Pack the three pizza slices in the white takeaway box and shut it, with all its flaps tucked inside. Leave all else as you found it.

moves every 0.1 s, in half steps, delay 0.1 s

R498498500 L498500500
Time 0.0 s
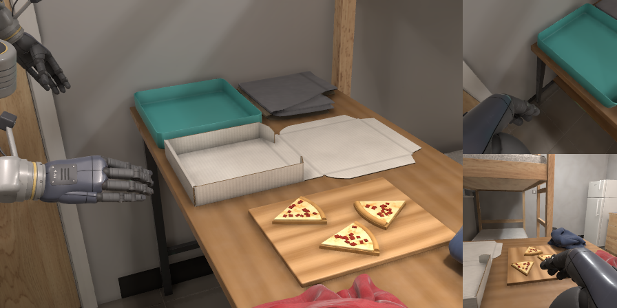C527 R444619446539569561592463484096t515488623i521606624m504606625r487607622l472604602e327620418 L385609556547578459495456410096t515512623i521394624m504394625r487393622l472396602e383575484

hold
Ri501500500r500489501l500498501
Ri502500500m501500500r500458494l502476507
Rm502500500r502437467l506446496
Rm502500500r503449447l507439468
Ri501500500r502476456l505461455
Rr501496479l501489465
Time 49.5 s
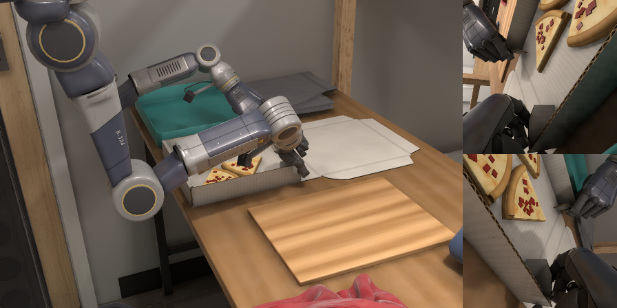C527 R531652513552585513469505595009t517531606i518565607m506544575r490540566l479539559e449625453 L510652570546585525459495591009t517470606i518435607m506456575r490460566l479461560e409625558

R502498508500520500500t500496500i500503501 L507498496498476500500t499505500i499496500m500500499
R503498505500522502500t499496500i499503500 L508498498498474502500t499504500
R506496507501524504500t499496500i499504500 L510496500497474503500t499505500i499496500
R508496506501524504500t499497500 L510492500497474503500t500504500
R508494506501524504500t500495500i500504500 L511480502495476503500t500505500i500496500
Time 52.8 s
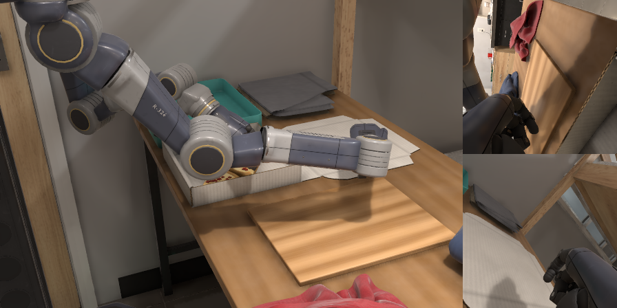C527 R564646515516584553511446583034t515513609i515580611m507543574r490540566l479539559e482608458 L503639501560577523464500593017t517475607i517431607m506457574r490460566l479461560e405627552

L489542496t500496499i500504499m500500498r500500498l500500499
L489548496t500499500i500501500m500500499r500500499l501500500
R498498500 L493544497t500497499i500503499m500500498r500500499l500500499
L498536498t500501500i500500501m500500501r500500501l500500501
L498526500t500498499i500503499m501500500r500500499l500500499
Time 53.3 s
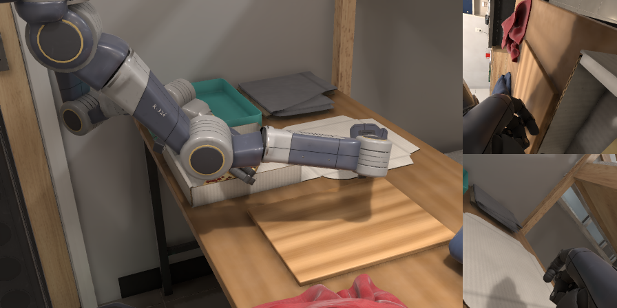C527 R564646515515584553511446583034t515513609i515580611m507543574r490540566l479539559e482608458 L502649500560577523464500593013t517473606i517433607m506457573r490460565l479461559e400627551

L498514500t500499501i500502501m500500502r500500501l501500501
Lt500498500i500502499m500500501l501500500
Lt501495499i501505499m500500498r500500498l500499498
Lt501495498i501505498m500500497l501500497
Lt501494498i501507498m500500497r500500497l501500497
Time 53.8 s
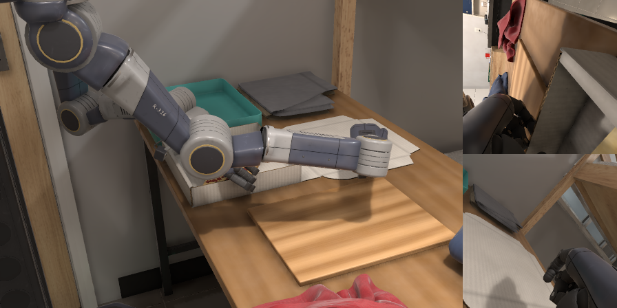C527 R565646515516584553511446583034t515513609i515580611m507543574r490540566l479539559e482607458 L502652500560577523464500593009t517470606i518436607m506457573r490460565l479461559e399627551

Lt501494498i501506498m500500497r500500497l501499498
Lt501495499i501505499m500500497r500500497l500500498
Lt500495499i500504499m500500497r500500497l500500498
Lt500495499i500504500m500500497r500500497l500500498
L498498500t500495499m500500497l500499498
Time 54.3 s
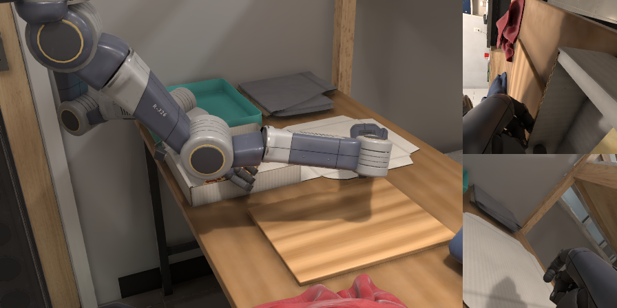C527 R565646515516584553511446583034t515513609i515580611m507543574r490540566l479539559e482607458 L502653500560577523464500593000t518463604i519444605m506456568r490460561l479460555e399627551

Lt501495499i501504500m500500497r500499497l500499498
Lt501495498i501505498m500499498l500499498
Lt501494498
Li501506497m500499499r500499499l500499499
hold
Lr500499499
L498498500t501493497r499499499
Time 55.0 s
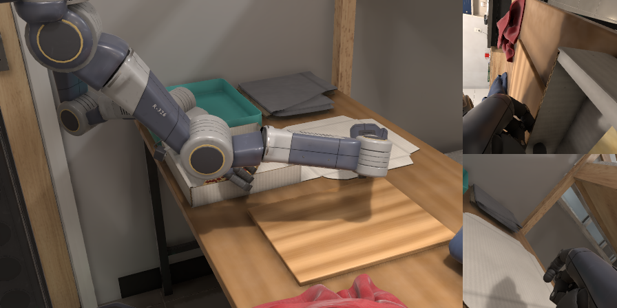C527 R564646515516584553511446583034t515513609i515580611m507543574r490540566l479539559e482607458 L501652500560577523464500593000t518461605i520446606m506455563r490458557l478458551e399627551

L499486504493500497500
L497470507487500495500
L496458509484500491500
L492458510484500493500
L494460510484500493500
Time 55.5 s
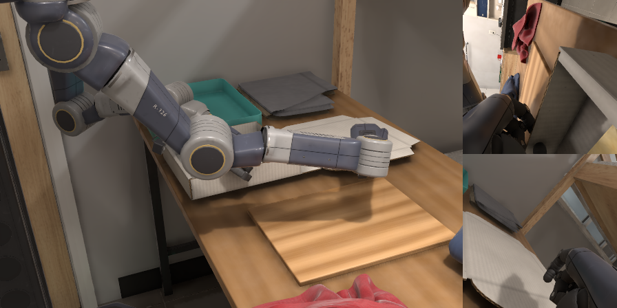C527 R565646515515584553511446583034t515513609i515580611m507543574r490540566l479539559e482607458 L501646501563576515465510593000t518460605i520446606m506455563r489458556l478458551e396627551

R497500503 L496466509487500495500
R491502512 L497478505491500496500
R483506526 L498492502
R479506534 L498500500500500500500
R479504536
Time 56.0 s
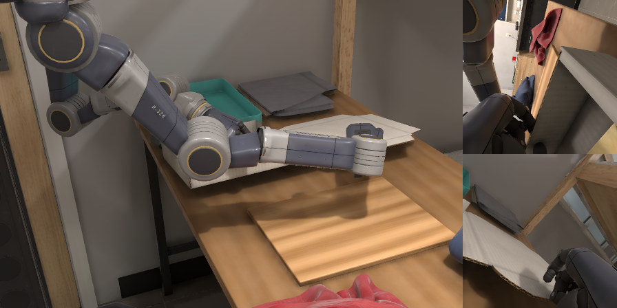C527 R563647517515584553511446583034t515513609i515580611m507543574r490540566l479539559e481609459 L501640502566575509465520592000t518460605i520446606m506455563r489458556l478458551e392627551

R483502533
R488502527
R491500516502498498500 L497510497505500503500
R493498506501496496500 L499522494509500504500
R496498499502494491500 L501526494513500503500
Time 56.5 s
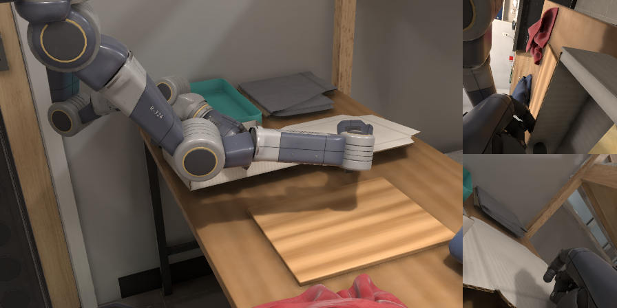C527 R559648525516583553509445583034t515513609i515580611m507543574r490540566l479539559e478611462 L501643502564576511465516592000t518460605i520446606m506455563r489458556l478458551e393627551

R494498499504494489500 L501528494513500503500
R494498499504494491500 L501530494512500506500
R494498499502494491500t500501500 L501530494512500506500
R498496498503496493500 L501526494513500503500
R496496499503496493500t501501500 L501524496511500504500
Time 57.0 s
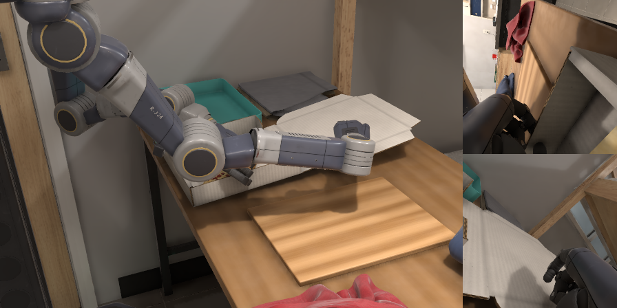C527 R559648525519581556501443582034t515513610i515580611m507543574r490540566l479539559e478611462 L501650501561577519465505593000t518460605i520446606m506455563r489458556l478458551e397627551

R491490498502492489500 L497518495
R485482495502488483500
R480474494503484477500t499502499 L495506497
R476472493503480470500
R473470492503478469500
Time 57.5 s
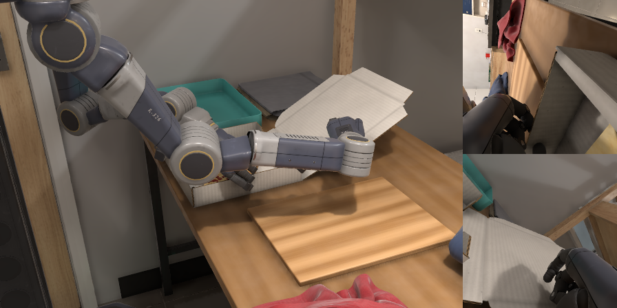C527 R556644524525575561482442579034t516513610i515580611m507543574r490540566l479539559e477612461 L502652500560576523465500594000t517460605i520446606m506455563r489458556l478458551e399627551

R472470492503480469500
R469468491505482468500t499501499
R464468488506484466500
R458468485506488464500
R451468485506490466500t499501499
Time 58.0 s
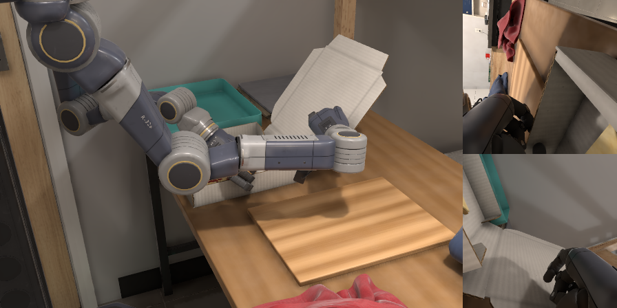C527 R548636522536562570452449571034t515513610i515580611m507543574r490540566l479539559e472615459 L502652500560577522465500594000t517460605i520446606m506455563r489458556l478458551e399627551

R446472482508494465500
R444478480510498465500
R451484485510500471500t500501499
R467488489508500482500
R496498499502498498500
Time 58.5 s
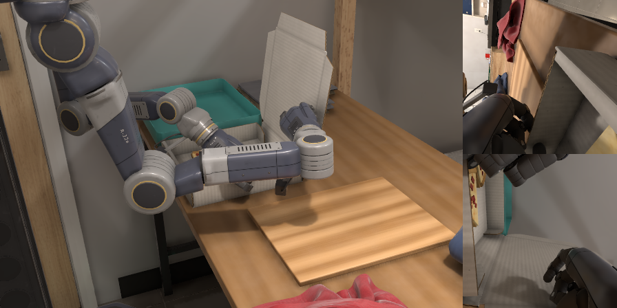C527 R536629517550543575436460565033t515513609i515580611m507543574r490540566l479539559e456623456 L502653500560577522465500594000t517460605i520446606m506455563r489458556l478458551e399627551

R521506510495498513500
R539512516490500527500
R547518518487502534500
R549522517488502536500
R545528516487504532500t501501500
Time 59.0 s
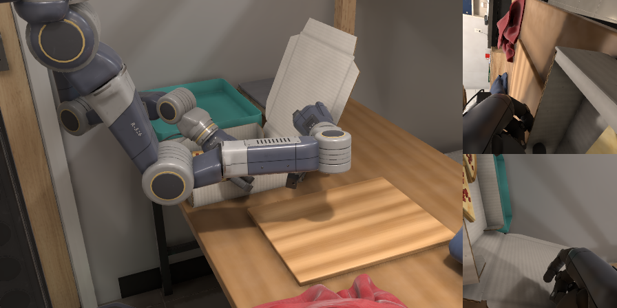C527 R542632520542554573442454567033t514514608i515580611m507543574r490540566l479539559e464620458 L502653500560577522465500594000t518460605i520446606m506455563r489458556l478458551e399627551

R534532515481502515500
R523534511474498496500t502500501
R514528507477496489500
R507518505483496488500t502499501
R500508502490498492500
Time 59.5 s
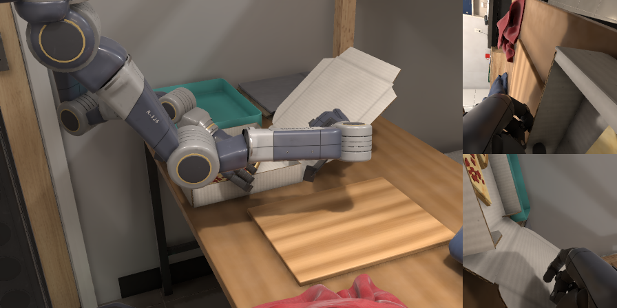C527 R551642523537570562445463575033t516514609i515580611m507543574r490540566l479539559e475613460 L502653500560577522465500594000t518460605i520446606m506455563r489458556l478458551e399627551

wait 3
Lt502495498i501506497r500499500
Rt501500499 Lt501498499i500502499r500499500
Lt500501500i500499500r500501500
Lt500502500i500498500r500501500
Lt500502500i500498500
hold
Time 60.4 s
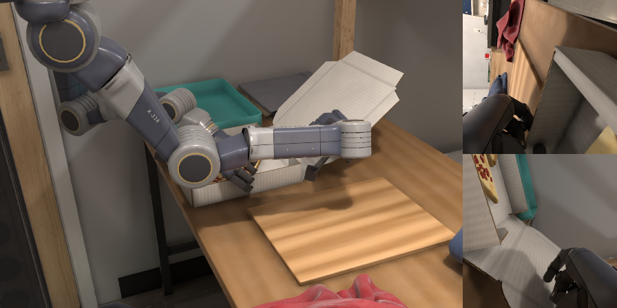C527 R551642523538570560444467575034t517513609i515580611m507543574r490540566l479539559e476613460 L502653500560577523465500594000t518461605i520445606m506455563r490458556l478458551e399627551

Lt500503500i500497500
hold
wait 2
Lt500502500i499497500m500501502r500500501l500501501
Lt500503501i499497501m500501506r500502503l500500503
Lt500503501i498497501m500501507r500501506l501502505
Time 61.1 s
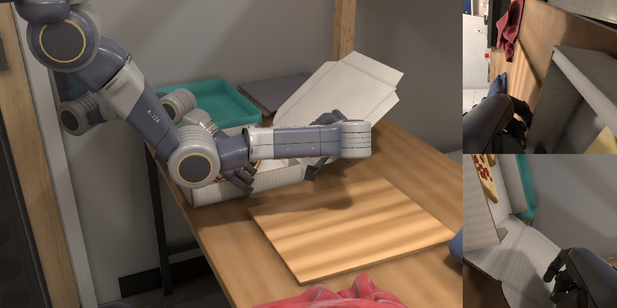C527 R551642523538570560444467575034t518513609i515580611m507543574r490540566l479539559e475613460 L502653500560577522465500594002t518465605i520441606m506455563r490458556l478459551e399627551

Lt500503501r500501504l501501503
L498498500i499498501m500500505r500500503l501502504
L498476500t500502501m500500506r500500502
L501450504t500502500i500498500m500499506r500500502l501501503
L504430518500502498500t500502500m500499505r500500502l500500502
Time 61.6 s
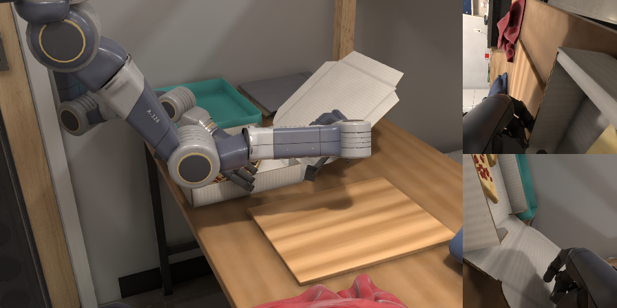C527 R551642523538570560444467575034t518513609i515580611m507543574r490540566l479539559e476613460 L501652500560577522465500594007t517469606i518437608m506457570r490460562l479461557e399627551

Rt500501501 L507424537498504498500t500504500i500496500m500500502r500500502
L511442557494504499500i499497500m500501500r500500502
L515470575491506498500t499504500i499496500m500500499
R498498500t499501500 L519488590491508498500t499503500i499497500r500500501
L521492600491508496500t499504500i499496500
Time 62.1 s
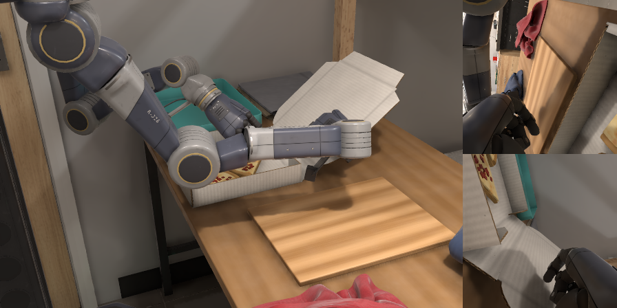C527 R551642523538570560444467575034t517513610i515580611m507543574r490540566l479539559e475613460 L504636509561577518468504595013t517473606i517433608m506457575r490460565l478461559e401627552

L522492604489508496500
Rt499501499 L522492604489508496500t500504500i500496500
L524492603489508496500t500503500i500497500
L524492603489510496500t500504500i500496500
L524492603491510498500t499504501
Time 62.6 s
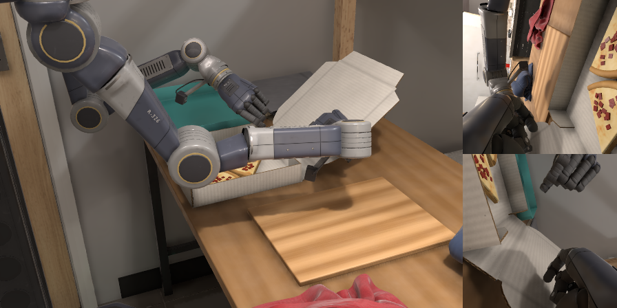C527 R551642523538570560444466575033t517514609i515580611m507543574r490540566l479539559e475613460 L511634539565576504476515596022t517479606i517427608m506456575r490460566l478461559e404627555

Rt500500499 L522492604491508498500t499504501i499497500
L521494602489508496500t499503501i499497500
Rt500499500 L523494599489508496500t500503501i499496501
L523496593491508498500t499503502i499496502
L525504581493506497500i499498502
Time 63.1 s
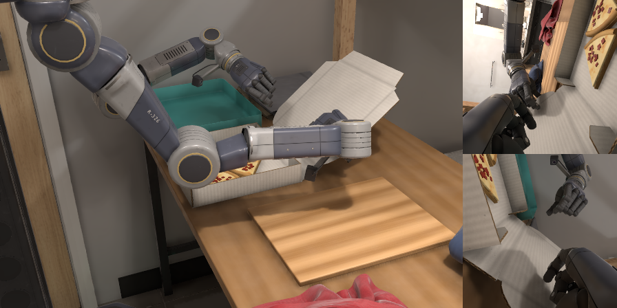C527 R551642523538570560444467576033t517513609i515580611m507543574r490540566l479539559e475613460 L517632567567573491485525596030t516484607i516422608m506456575r490460566l478461559e417622566

L530522561496504499500
L537538543498502500500i500500501
L534544525
L527538512500500500500
L513522503
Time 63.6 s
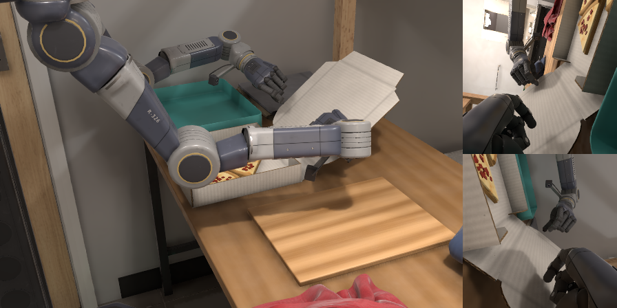C527 R551642523538570560444467576034t517513609i515580611m507543574r490540566l479539559e475613460 L525638582567572485489530595033t515486609i515420610m506456575r490460566l478461559e428614576

hold
hold
R498498498t500501501 L498498498
L500500498
R498498500496502499500 L505502487498500498500
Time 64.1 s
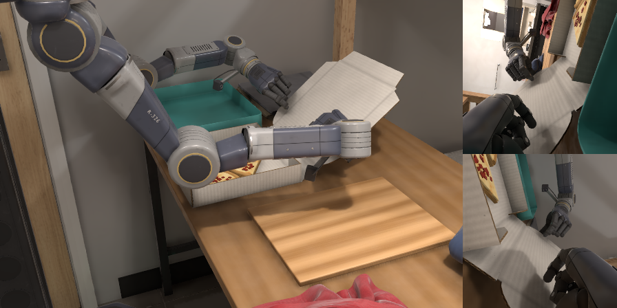C527 R551642523538570560444467576034t517513609i515580611m507543574r490540566l479539559e475613460 L528642583567572485489530595033t515486609i515420611m506456575r490460566l478461559e430612577

R498500500491506498500t500501500 L511506475496500499500
R498500502488510494500 L510506471502496502500
R500500502487510495500t500501499 L509500475511490504500
R498498500489510496500 L505498478515488505500
R498498500491508496500 L503498485513488505500
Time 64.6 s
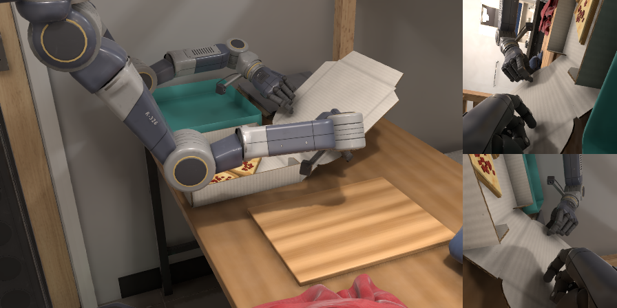C527 R552643523543574552447474581033t517513610i515580611m507543574r490540566l479539559e473615460 L531643578567573489486528595033t515486609i515420611m506456575r490460566l478461559e429614574

R498498500488510494500 L500498490513488505500
R497496503484512493500 L498498492516488507500t501500500
R495496503478516493500 L499498494523484509500
R495496505473520490500 L498498492527478510500
R494496508469524489500t499501499 L500500490529476512500
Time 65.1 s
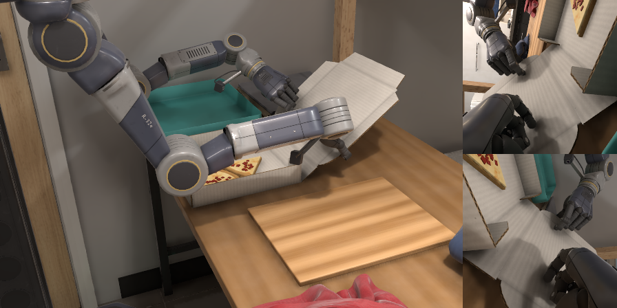C527 R552643523551577539454485588034t518513610i515580610m507543574r490540566l479539559e469617460 L531643576563577505475515596034t515487610i515420609m506456575r490460566l478461559e426617570

R494498510467524491500 L502502489530478514500i499498502
R499506515465520492500i500502502 L510508490530480516500i499497503
R505516521466516494500t498503498 L518518488529482520500t500498498i499496503
R508526527469510497500t498504497i499505504 L524528486525490521500i499494504
R509532529471502500500t498504496i499508504 L525534486521498520500t499496497i498491504
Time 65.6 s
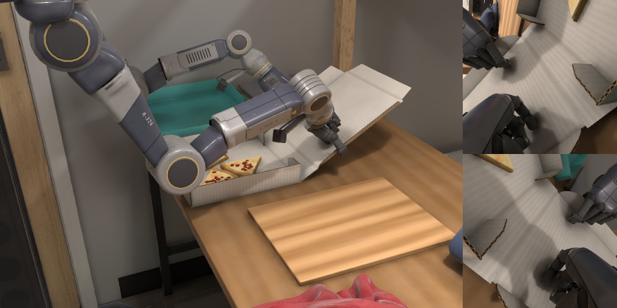C527 R553645524561579505471516595034t518511611i516575608m507543574r490540566l479539559e467617462 L533645576548579537457484589033t516489611i516425608m506456575r490460566l478461559e427617568

R507536529477496505500t498505496i498510504 L523540482514504517500i498488504
R502538528481494506500t498506494i499510501 L520540481510506516500t499494495i498489502
R499532523485494506500t496505499i499506501 L514536482507506513500t499493494i498489501
R494524520488494503500t497508500i501497499m500500499r500500498l500500499 L509526484507506511500t499494499i500499500m500500499
R493512516t497511500i501490498m500500497r500500497l500500498 L504516483t498491500i501507498m500500497r500500497l501500498
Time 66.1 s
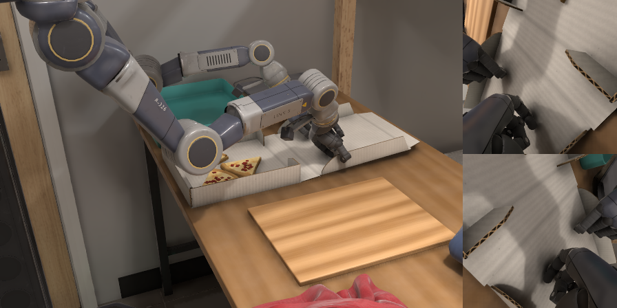C527 R556655529557582493467531589033t519513609i515579610m507543574r490540566l479539559e475611468 L539655574538582544463470588033t518487609i515421610m506456575r490460566l478461559e437611568

R492506512t498517497i502487496l501500497 Lt499487499i502512497
R496506511t498517497m500500497r500500497 L501510487t498484498i501511497m500500497r500500497l501499497
R495508513500498502500t499517493i501494496m500500497r500500497l501501497 L503510487498500500500t501481493i502509495m500500497r500500497
R495506513505498503500m500500497r500500497 L503510487496500499500t501482493i501507497m500500497r500500497l501500498
R494506512507500503500t500512495i500500499m500500497r500500497l500500498 L501510487494502499500t501486495i500503499m500500497r500500497l500500498
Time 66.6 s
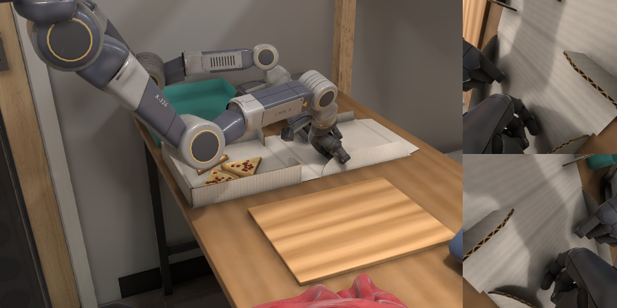C527 R556657531557582492466533588022t517517609i518565605m507543570r490540562l479539556e476610470 L540657573537582544465468588022t516482609i518435605m506456570r490460562l479460556e439610568

R493506514509500504500t500515495i500498500m500500497r500500497l500500498 L501508485489502498500t501487495m500500497r500500497l500500498
R491508514512498506500t500511496i500500501m500500497l500500498 L501510485487500497500t501486495i500501500m500500497l500500498
R491510512514498507500t500507497i499502501m500500497r500501497l500501498 L503512485485500495500m500500497r500499497l500499498
R492512508518500508500t501501499i499506502m500501498r500501499 L500512484482502494500t501494498i500497501m500500497l500499498
R493510504516500509500t501497501i499507502m500501500r499502500l500501500 L499510488483502496500t501501500i499494502m500499498
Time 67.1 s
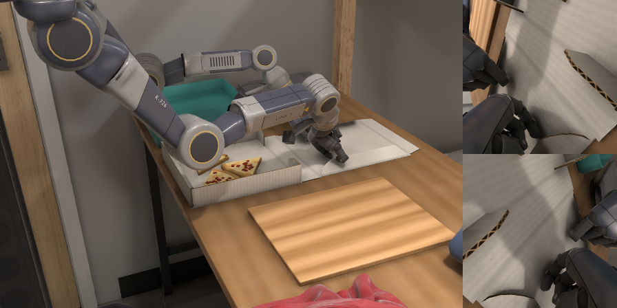C527 R555657533555584500465523591014t516525605i518564605m507543565r490540558l479540552e476610469 L540658572540584537464477591011t516474605i518439604m506456566r490460558l479460553e438610568

R494508501512500506500t501503500i500498501m500500503r499501502l500500502 L498510492487500497500t502498501i500500502m500500501r500499501l500500501
R496508501507500505500t502505500i501495500r500501502 L497508495t502496501m500500503r500499502
Rt502506499i501494499r500500502l500500502 L497508497496500499500i500504500l501500502
Rt502506499i500496499 L497510497498500500500t502495499i500504499r500500502
Rt502507499i500496499 Lt502494499i500504499r500500501
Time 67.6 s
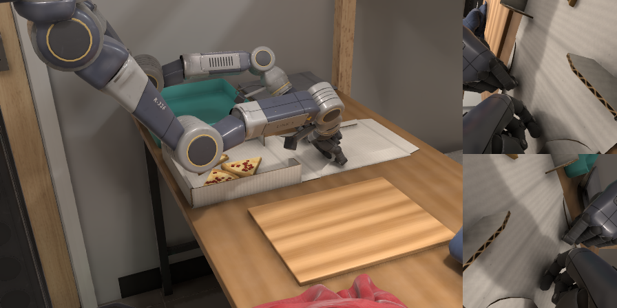C527 R555658534551586508464513592014t515525605i518564606m507544567r490541560l478540554e475611469 L541658569543586529464487592009t516471605i518438606m506456566r490458559l478459553e438611568

Rt502507499r500500499l501500500 Lt502493499m500500499r500500499l500500499
Rt503508499i501496499m500501499l501500499 Lt502495500m500500498r500499498
Rt503508499i501496499r500501499 Lt502498501i500499501m500500497r500499497l500499498
Rt502499503i499504503m500500506r500499507l500499506 Lt502504503i499494503m500500505r500500505l500501504
Rt502495504m500499508r500499507 L497508497t502506503m500499507r500502507l501502506
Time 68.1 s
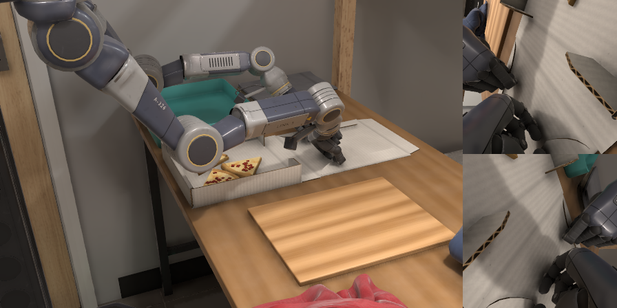C527 R555658534551586508464513592003t516533603i519559605m507544567r490541559l479541554e475611469 L541658570543585529464487592003t516466604i519441605m506456565r490458558l479459553e437611568

R498506498500500500500t502493504l500499505 Li499495502m500499507l500501504
Rt502493504 Lt503505503i499496502m500500505l500500502
Rt502493504i500502500 Lt503504503i499496502r500500502l500500502
Li499496502
R499508494t502493504i500501500
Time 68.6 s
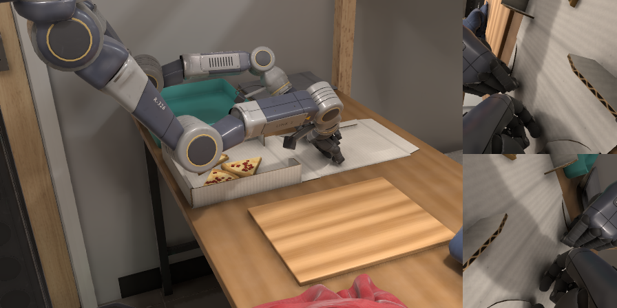C527 R554658535551585508464513592007t517531605i518564608m507543574r490540566l479539560e475611469 L541658569543586529464487592009t517471605i518437607m507456573r490460565l478460558e438611568

hold
Ri500499500
Lt503503503
Rt502493503
hold
Rt502492503i500502500 Lt502504503i499496501
R500508492494500499500 L494510501505500503500
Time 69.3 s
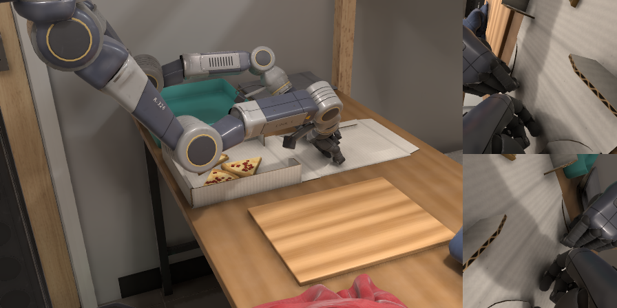C527 R554658535551585508464513593011t517528606i518565608m507543574r490540566l479539560e475611469 L541658569543585529464487592011t518471606i517435608m507456574r490460566l479461560e438611568

R501506494489500496500t501492502i499504500 L495510503512500506500t502507503i499493500
R499504494485500495500t501493501i499503500 L495508503516500509500t502507502
R500502492482500494500t500492500i499506500 L495506505519500510500t501508502i499493500
R500502492482500494500i499506500 L493506506516500509500t501507500i499493501
R501502494485500495500t500495500i499508500 L493506506513500505500t500508500i499491500
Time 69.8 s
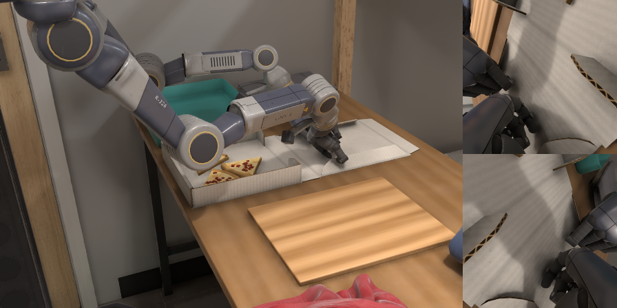C527 R555657533556583497466526590025t517517608i517571608m507543574r490540566l479539560e475610470 L541657571539583539465474590023t518480609i517428607m507456574r490460566l479461560e439610567

R499502494489500498500t500497500i499507500 L493506504509500504500t500506499i499492501
R498502492t499496500i499509500 L493504504505500505500t498506498i499490500
R498500492498500500500t500498499i499508500 L493504504
R498498492t500496501i498509502 L493502504t498505500i498490503
R501496487505500503500i498507503 L490498509496502499500t500504500i498491504
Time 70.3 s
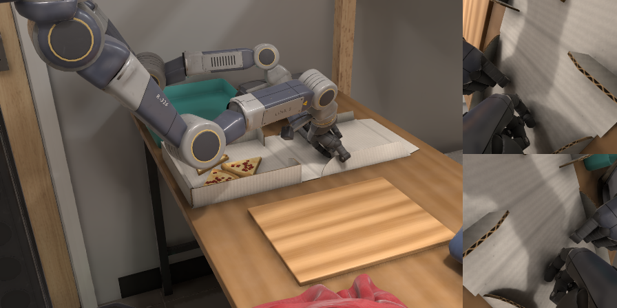C527 R555656531557582492466532588035t516512608i516581607m507543574r490540566l479539560e476610470 L540656572537582544465468588035t516488608i516420606m507456574r490460566l479461560e439610568

R502494481512500506500t500497503i499506505 L489496515489502496500t499503502i498492506
R503492479516500507500t499501502i499502504 L488494519485500495500t499498502
R506490480518500506500t499503501i500498502 L490494519482500494500t499497502i500498504
R504492489t499504500i501495500 L492496512i501503501
Ri501495499 Lt500498500i501507499
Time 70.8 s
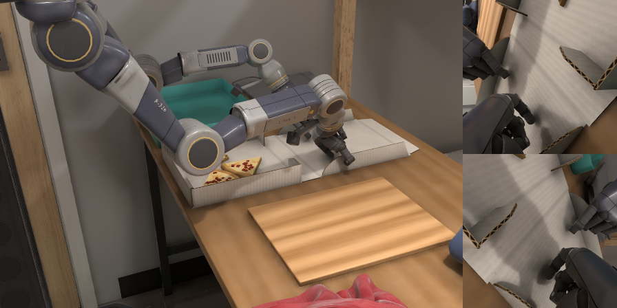C527 R556655528553585501465521591040t516510610i514586612m507543574r490540566l479539560e475611467 L538655575540585535465479591041t515489610i514411613m507456574r490460566l479461560e436611569

Li501507498
hold
Ri500499500
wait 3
R498498498502500500500
hold
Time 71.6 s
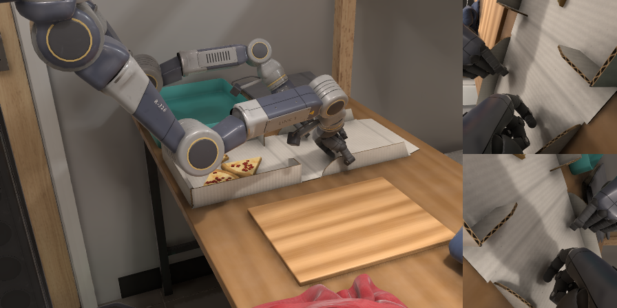C527 R556654527553585502465520591035t515513610i515581611m507543574r490540566l479539560e475611467 L538655576541585534465481592035t515487610i515419612m507456574r490460566l479461560e436611570

hold
hold
R500488498 L502498502500500498500t500498500i500503499
R499476496 L509498504499500496500t500494500i500506499m500500498r500500498l500500498
R499462496 L514498507501500496500t500498499i500501499m499500500r499500500l501500500
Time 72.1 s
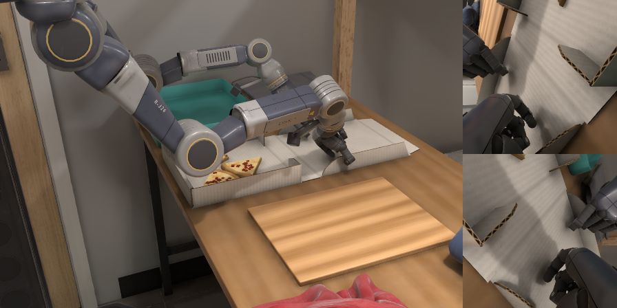C527 R557654527553585503465519592034t515513610i515581611m507543574r490540566l479539560e475612466 L538655576541585534465481592034t515487610i515419611m507456574r490460566l479461560e436611570

R500454498 L516498509501502494500t500497500i500503500m500500499r500500499l500500499
R500448500505504503500 L516498509501502494500t501500497i501500497m500500501r500500501l500500501
R498446500509510504500 L517498511501500494500t501498497i501502497
R497446503514516507500 L519496510503500493500t501499497i501502498
R495450507518520508500 L516498509503502493500t501494498i500506499
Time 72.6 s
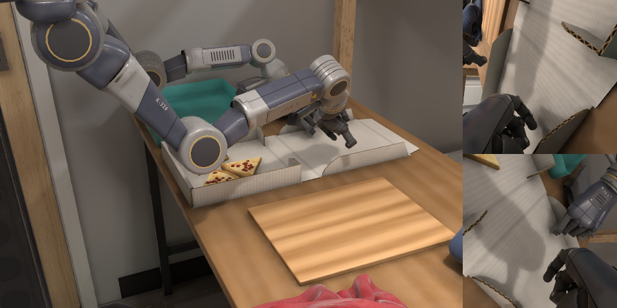C527 R557641527552586504468515593034t515513610i515581611m507543574r490540566l479539560e477610466 L543655579545583534464482592028t516483608i516424608m506456574r490460566l479461559e439609571

R494456510520522508500 L516498509501502494500t501495499i500505500
R494462510521522510500 L517498511501502494500i501505500
R496464511521522510500 L517498511501500494500i500505500
R496464511520522508500 L516498509501500494500t501495500i501505500
R496464509520522508500 L512498508501502494500t500497500i500501499
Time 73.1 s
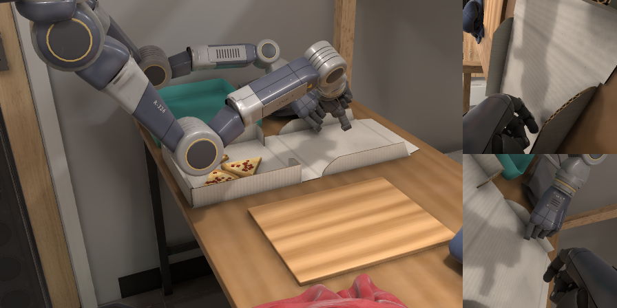C527 R556630530545589510487495599034t515513610i515581611m507543574r490540566l479539560e475611467 L548655582550580534464483592019t517477606i517431608m506456574r490460566l479461559e442606571

R494464508521522510500 L508498506i501504499m500500499r500500499l500500499
R494466510521522510500 Li500503500m500501500r499500500l501500500
R496466509520522508500 Lt500497500i500504501
R496464509520522508500 L496500501t500496500i500504501m500500501r500500501l500500501
R494464510520522508500t500501500i500499500 Lt501494500i501505500
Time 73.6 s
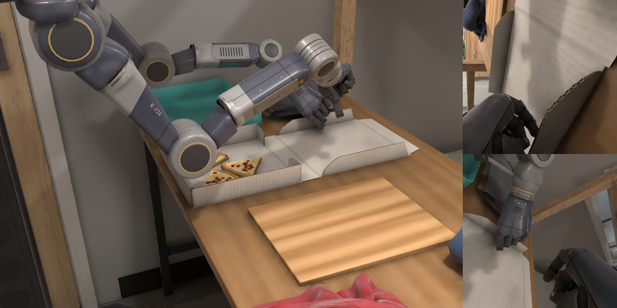C527 R555622533541589517507478597034t515513610i515581611m507543574r490540566l479539560e472613469 L551654583553578534465484592013t517474606i518435607m506457574r490460566l479461559e444604572

R494466510521522510500t500500499i500499499 L497498503t501497500i501505500
R496466509521522510500 Lt501497500i501505500
R494468510518518508500 Lt500498500i500504500
R495472507515516505500 L496498501t499497500i500505500
R495478505511514504500 Lt499497500i500505500
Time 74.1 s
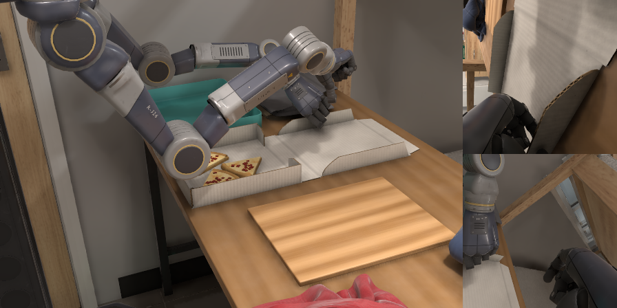C527 R554612536538589526529462588034t515513610i515580611m507543574r490540566l479539560e469615471 L551654584553578534465484592004t518468606i519442608m506456574r490460566l478461560e444604572

R497486503507510505500 Lt500496500i501505500
R498492500 L498498500t500496500
R498496498 Lt500496500
R498498498 Lt500499498i500503498m500500499r500500499l501500499
Lt501495496i501507495m500500497r500500497l501500497
